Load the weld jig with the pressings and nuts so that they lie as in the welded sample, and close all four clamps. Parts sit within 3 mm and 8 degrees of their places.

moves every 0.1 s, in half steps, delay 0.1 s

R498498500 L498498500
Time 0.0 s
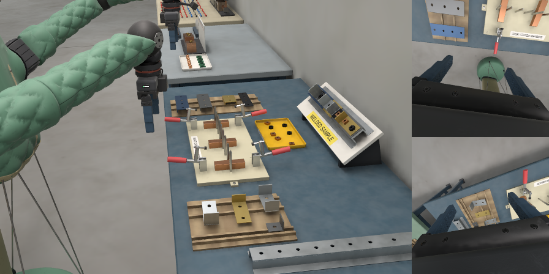C526 R462617519500600500500500600110e393580414 L466605674500600500500500400110e378569764

B502500501
B507499505
B515498510
B521497514
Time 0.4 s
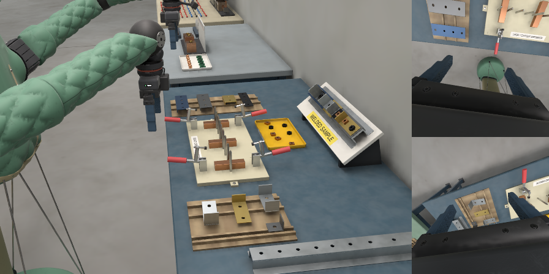C526 R464616520500600500499500600110e395580415 L467605676500600500501500400110e379569764

B526496516
L498498498 B530495519
B533495521
B532496520
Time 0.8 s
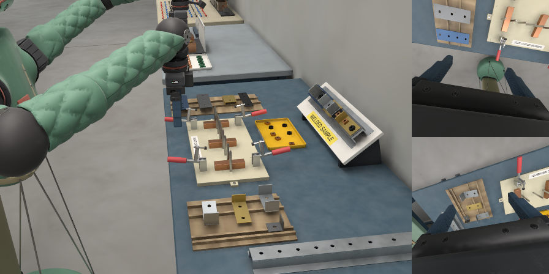C526 R483617528500600500493500600110e421580419 L475605684500600500507500400110e382569767

B529496518
B525496517
B520497513
B514498508
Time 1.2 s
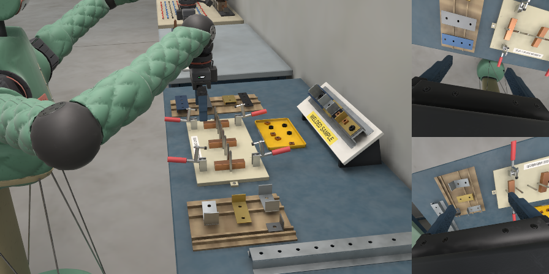C526 R496617535500600500488500599110e439579423 L481605690500600500512500401110e383569769

hold
hold
hold
hold
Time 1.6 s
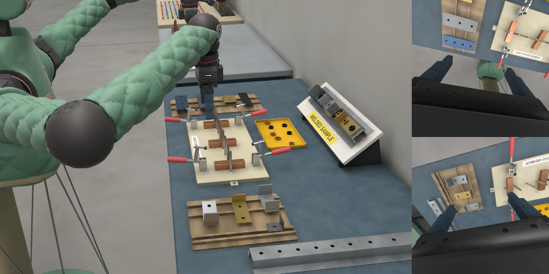C526 R497616536500600500488500599110e441579424 L481605691500600500512500401110e384569769

hold
hold
hold
R496496498
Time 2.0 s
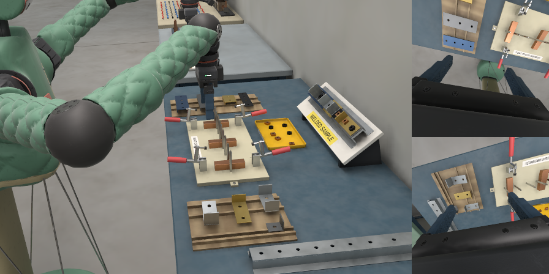C526 R498617536500600500488500599110e442580424 L482605691500600500512500401110e384569769

hold
hold
R509506489 L507496491
R525514477500500500495 L518494484
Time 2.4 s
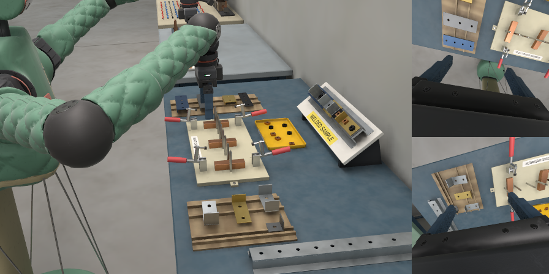C526 R498617535500600500488500599110e441580424 L482605691500600500512500401110e385569769

R543526461 L529494475
R557534446500500500491 L534492470
R564540437 L540490465
R566542435500500498495e497520494 L545486461
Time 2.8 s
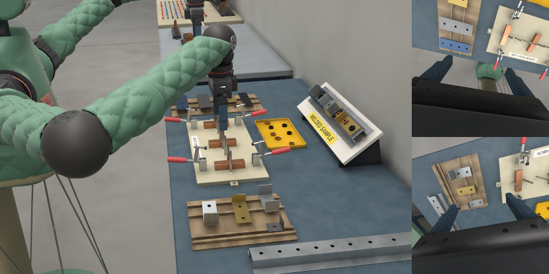C526 R508623527499600500488500599101e440584422 L489604686499600500512500401110e391566766

R568542436 L549486458
R570542436500500498496 L552486456e568474456
R570542438 L554488456e566474453
R570542436498502500496 L556488454
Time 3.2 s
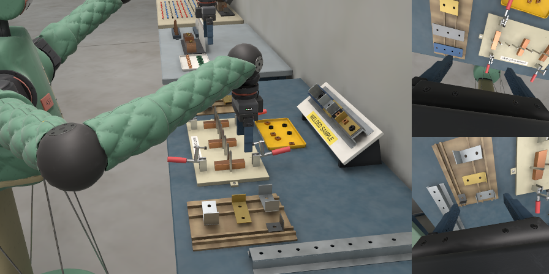C526 R525634511499600500488500599092e438589419 L502601675499600500512500401110e405560756

R570542438 L554488456
R570542438500500498496 L553488458
R570540440 L553486458
R570540438500500498495e526514519 L554486456e563486445
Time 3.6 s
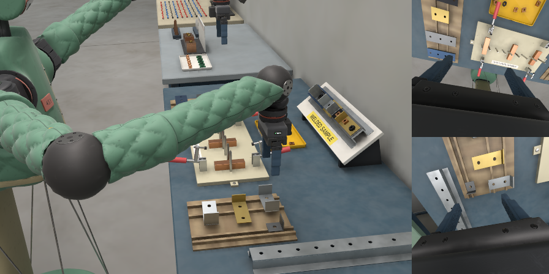C526 R539643499499600500488499599084e439592420 L513600667499600500512500401110e414557749

R570538440e529510524 L551488458e561486443
R570540438498500498496 L553488458e561492443
R570540440 L553488460e561496441
R572540440498500498496 L553488458
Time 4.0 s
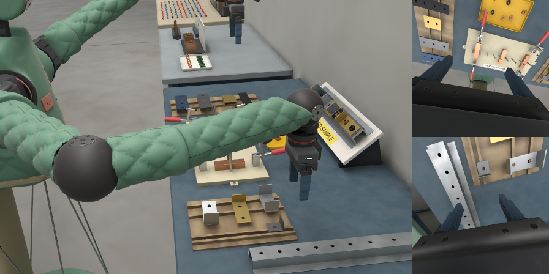C526 R557654483499600500488500599075e444596423 L527597656499600500512500401110e428553736

R570542440 L551488460
R567542444500500498497 L547488463
R561546447 L540490468
R552546456 L534490472
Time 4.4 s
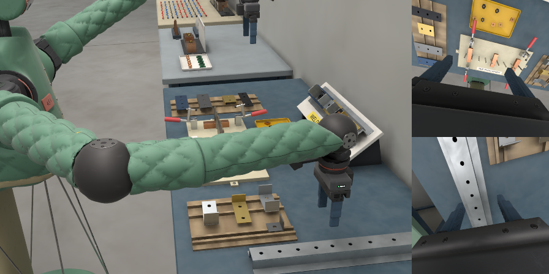C526 R572665470499600501488499599068e451600429 L538595647499600500512500401110e437552725

R529542475498502498500 L527490479e536500454
R509534495 L520492484
R498518504
R496502504 L498496500
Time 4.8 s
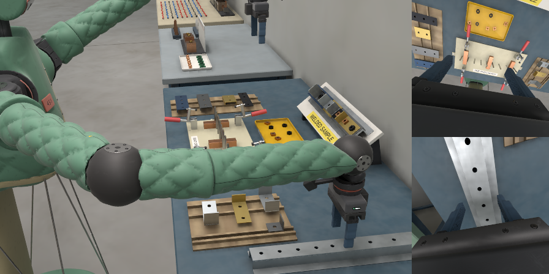C526 R576673466500600500489500599068e453603431 L543595643499600500512500401110e440551720

hold
hold
hold
hold
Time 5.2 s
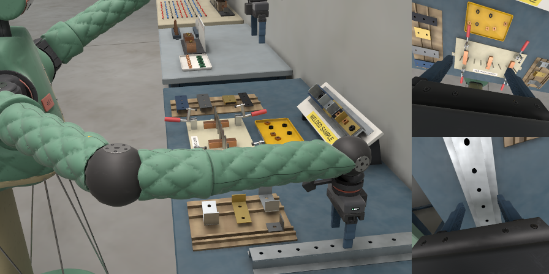C526 R576673466500600500489500599068e453603431 L543594643500600500512500401110e441551720

R498494502 L498496502
R498492504 L496494504
hold
hold
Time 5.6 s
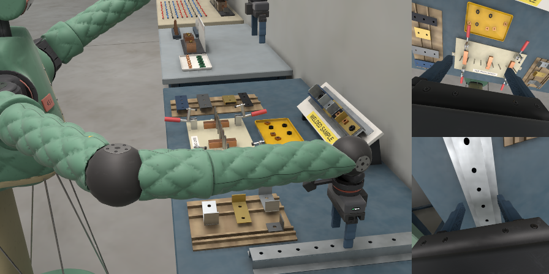C526 R576673467500600500489500599068e453603431 L543594643500600500512500401110e441551720

hold
hold
R498512502
R498528504
R498542504
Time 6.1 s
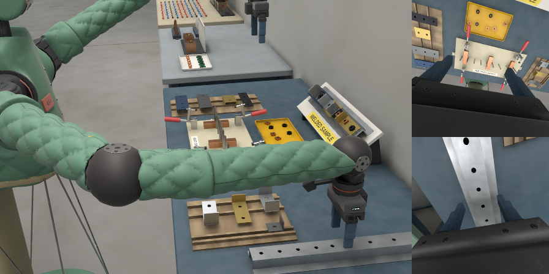C526 R576675467500600500489500599068e454605431 L543594643500600500512500401110e441551720

R498548502498498500500
R496540502e521518523
R498522504500500500500
R498506504
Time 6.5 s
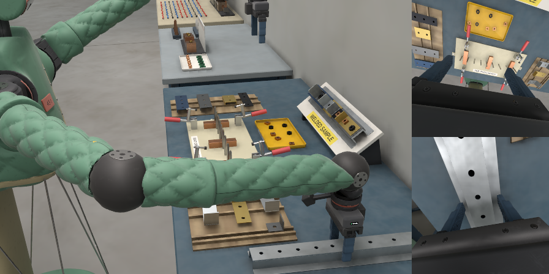C526 R576685467500600499488501599068e454607432 L543594643500600500512500401110e441551720

hold
hold
R498496500500500500460
R498498500500500500460
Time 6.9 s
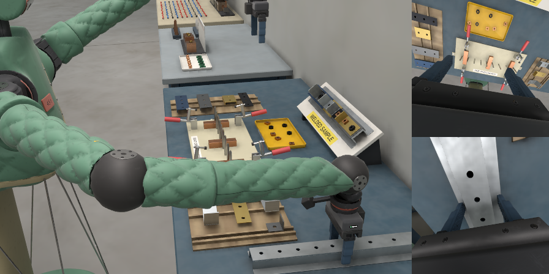C526 R576685467500600500489500599068e455607433 L543594643500600500512500401110e441551720

R498498502500500500460
R498496502500500500460
R498494502500500500460
R498494502500500500490
R498494502500500500490
R498494502500500500490
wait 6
R496492504
hold
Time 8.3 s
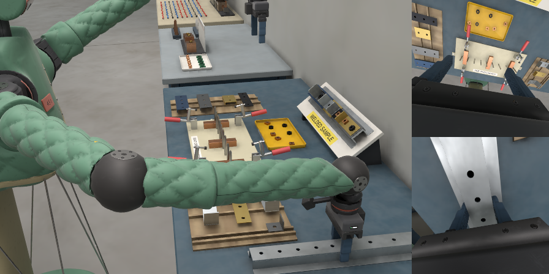C526 R576686467500600500489500599046e455607433 L543594643500600500512500401110e441551720

hold
hold
R496474502 L493504509500504498500
R496452502500502500500 L492512519500510498500
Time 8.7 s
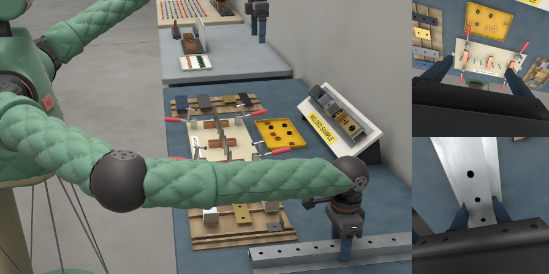C526 R576685467499600500489500599046e454607432 L543595644500600500511500401110e440551721

R498414504500510498500 L489518527500512500500
R497380506498518498500 L486518533500514500495
R492368513498522498500 L483526538500518500500
R487374525500526498500 L483534544498522500493
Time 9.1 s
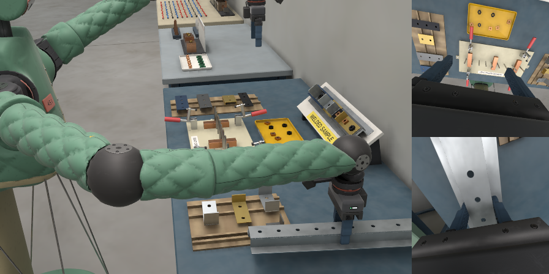C526 R575666468500600499501501600046e453600431 L541600650500600501500501400105e437555727

R476400552500528500500e514470516 L484540548498526500500e500534520
R467428577500528500500e514476518 L486540549500526500497
R456454598500528500500e516488518 L484540550502526500500
R452474601502524500500e516492518 L482542550500526500497
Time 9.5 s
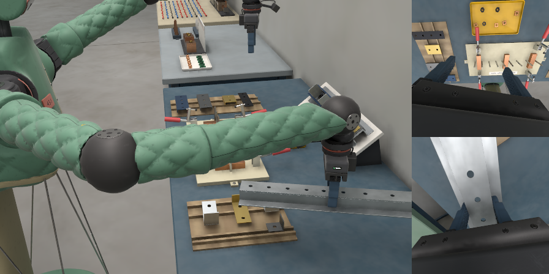C526 R570653480500600499522501598046e452595430 L538608659500600500483500401100e434559732

R451484605502522500500e521496523 L482542550500528500500
R451486607500522500500e525496527 L482542552500528500500
R449486607500520500500e529500530 L482538550500526500500
R449486605500520500500e532500534 L482542552500526500495
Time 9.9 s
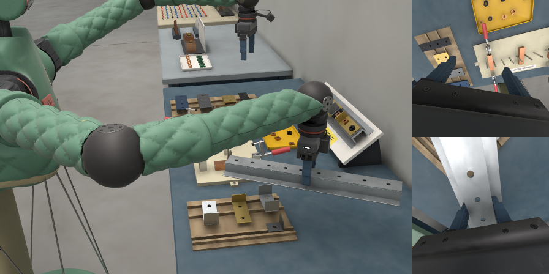C526 R560652502500600499540501592046e453593431 L535617669500600500463500407097e429565740

R451486605500520500500e532496536 L482540550500526500500
R451488605502522500500e534498538 L482542550500526500497
R452486603502522500500e537498543 L484540550500526500500
R449486605500522500500e539494547 L482540550500528500500
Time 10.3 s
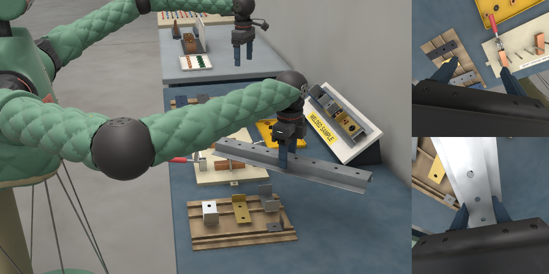C526 R549652526500600500558500581046e457592437 L532628681500600500444500417089e423573749

R449488609500522500500e542492553 L482540550500528500500
R449486607500520500500e542498553 L482540552500526500495
R449494605500520500500e544498558 L484540550500526500500
R452488603502522500500e543494561 L484540550500526500497
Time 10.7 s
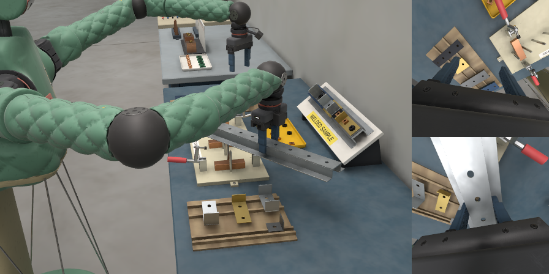C526 R540652546500600499571500571046e462590443 L529636691500600500430500429084e418577754

R452484601502522500500e541496561 L482540548500526500500
R452482601500520500500e544496570 L482540546500526500500
R450488603500520500500e545496576 L482540546500526498500
R452488603502522500500e543496578 L482542550500526498495
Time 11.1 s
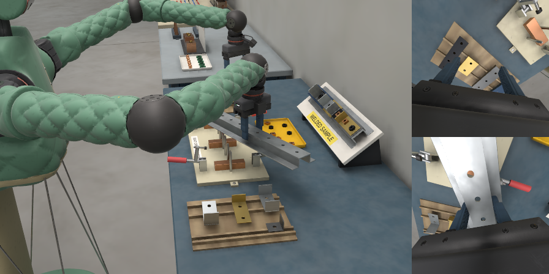C526 R528652571500600499584501554046e472588457 L525647703500600500416500446081e411584760

R452488601502520500500e541494579 L482540548500528500500
R452496599500520500500e539498579 L482538546502526500500
R450488597500520500500e538494587 L485536545502526500500
R450486599502522500500e536496589 L485538545500526500495
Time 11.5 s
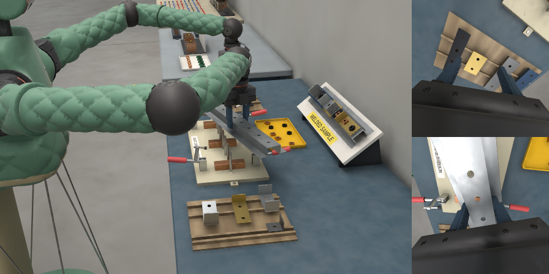C526 R520653590499600499592501540046e477586469 L522655712500600500408500462076e407587763

R450488601502524500500e534498591 L485538543500526500500
R455506593500522500500e532508590 L485536539500524500500
R466532568500522500500e526524572 L489532529500520498500
R479556540502520500500e519536547 L492528517500516498500
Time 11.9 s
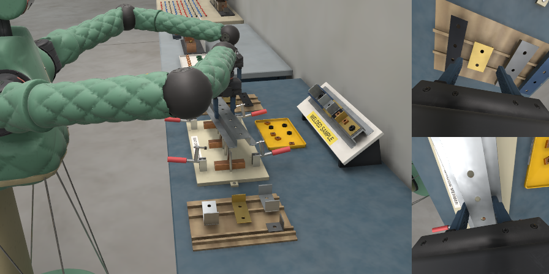C526 R509656613500600499598500519046e485586489 L520665723500600499402500482071e401592767

R488556513502514500500e513536530 L493522507502512500500
R496540498e508528517 L496518504502508500500
R499512494e506522515 L496508500500504500500
Re505512513 L496500500
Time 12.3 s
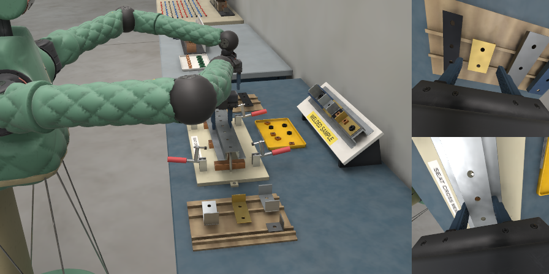C526 R508667615499600500599501513046e486591491 L519670724500600500401500488071e400594767

R496488500
hold
hold
hold
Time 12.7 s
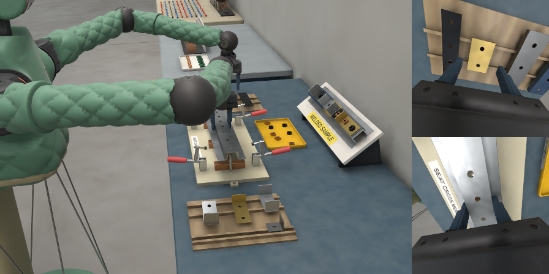C526 R508667615499600500599501513046e486591491 L519670724500600500401500488071e400594767

R501490494 L498494496
R501490492 L499494494
R499490492 L499494494
R496490496500502500500
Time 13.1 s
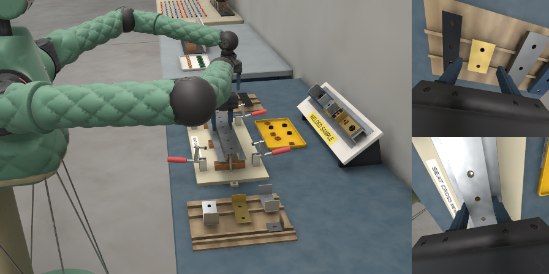C526 R509667614499600500599501513046e486592491 L519670723500600500401500488071e401594767

hold
hold
R498494498498498498500
R498500498
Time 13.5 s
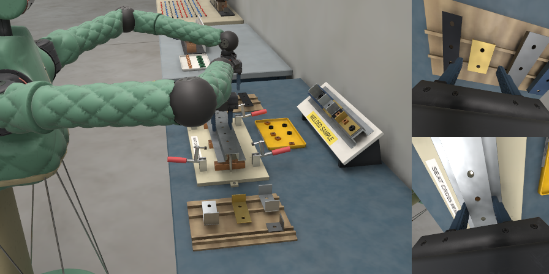C526 R508668614499600500599501512046e486592491 L519670724500600500401500488071e401594767

R498504500498500500500
R498504500
R498506498
R498510498e505514513
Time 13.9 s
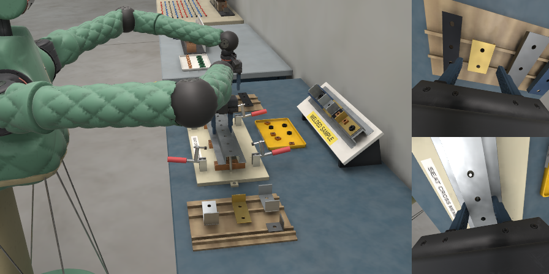C526 R509671614500600499599500512046e487593492 L519670724500600500401500488071e401594767

R498510498e505516513
R498516498500500500516e505516513
R498510498
hold
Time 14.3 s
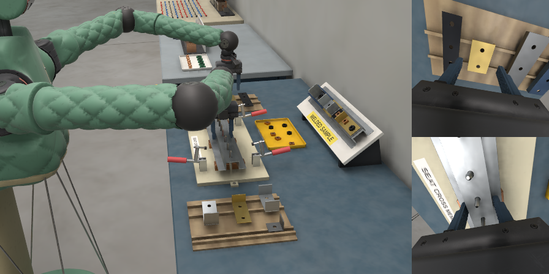C526 R509676614500600499599500512061e487595492 L519670723500600500401500488071e401594767

hold
R498500498
hold
hold
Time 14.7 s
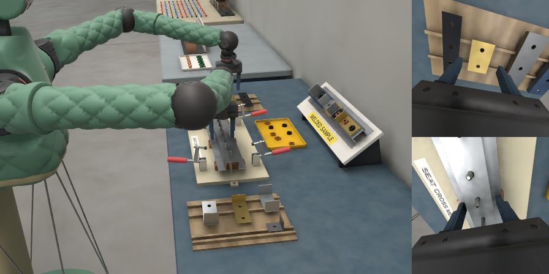C526 R509676614500600499599501512062e487595493 L519670724500600500401500488071e401594767

L498494498
hold
hold
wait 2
R496496500
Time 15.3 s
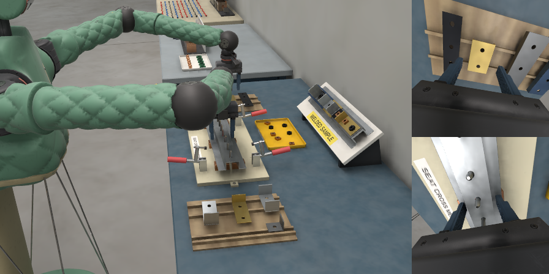C526 R509676614500600499599501512062e487595493 L519670724500600500401500488071e401594767

hold
hold
hold
R498480498 L498512500
R498458496 L498528500
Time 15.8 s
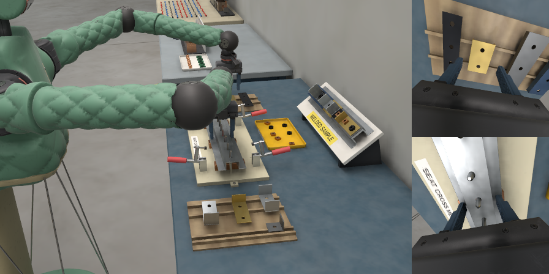C526 R508676615500600499599501512062e487595493 L519670724500600500401500488071e401594767

R495434487 L496544500
R489420475 L496548500
R477432443 L496540498
R466456413e473482422 L498522498500500500460
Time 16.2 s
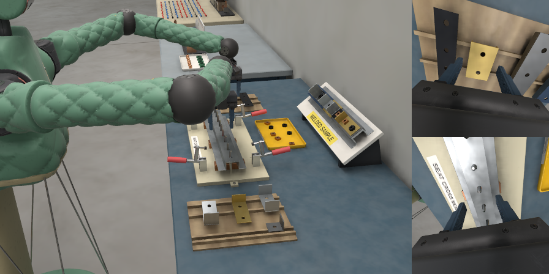C526 R507662611500600499599500512062e484588485 L519680724500600500401500488071e402599767

R460472397e466488411 L498508496502500500460
R460480397e462496409 L498500496502500498460
R460486397500500500500e458504408 L498498500500500498460
R460486399e454506410 L500498502500500500490
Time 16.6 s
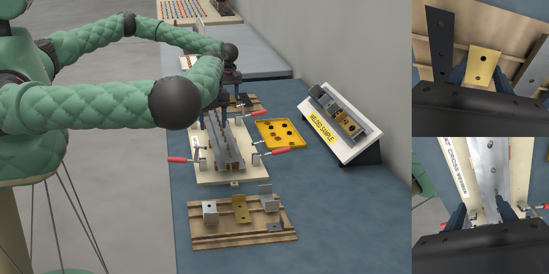C526 R499656590500600499599500512062e475585464 L519682724500600500401500488054e402599767

R460486397e448506409 L500498500500500500490e519498490
R460486395e443510407 L498498498500500500490
R460486397e438510408
R460486395e432512409
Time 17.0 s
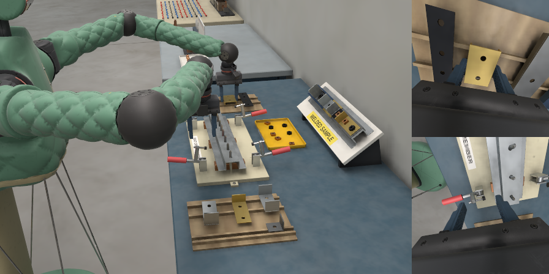C526 R491654571501600499599499512062e465585448 L519682724500600500401500488054e402598767

R458486394e426508413
R460486397
R460486395
R460486395
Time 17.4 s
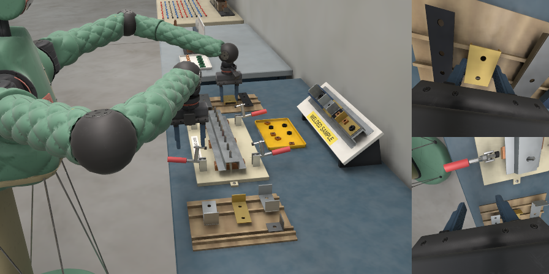C526 R482651546500600499599500512062e442588423 L519682724500600500401500488054e403598767

R458486394e404518424
R460486399500500500500
R461486401
R465488407
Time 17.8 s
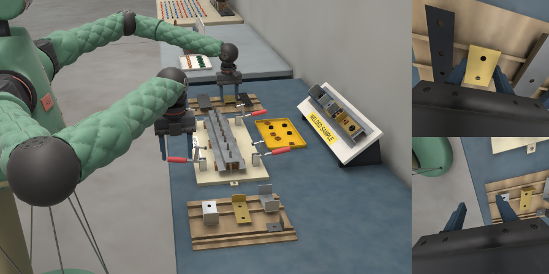C526 R474649526501600500599499512062e425591410 L519682724500600500401500488054e403598767

R472490428
R481492455
R490494479
R497496494
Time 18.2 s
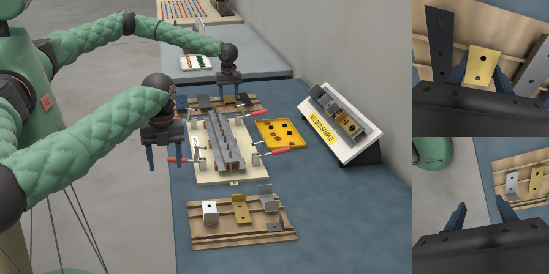C526 R468647510501600500599499512062e406597400 L519682724500600500401500488054e403599766

hold
hold
hold
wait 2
R498498502
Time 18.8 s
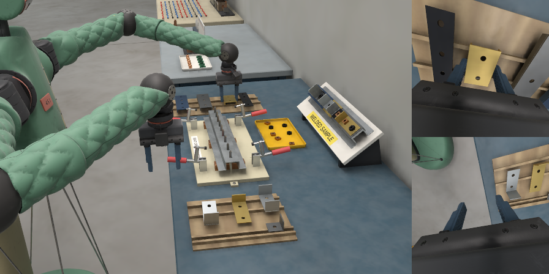C526 R468647510500600499599500512062e406597400 L519682724500600500401500488054e403598766

hold
hold
hold
L498480500
L498458500
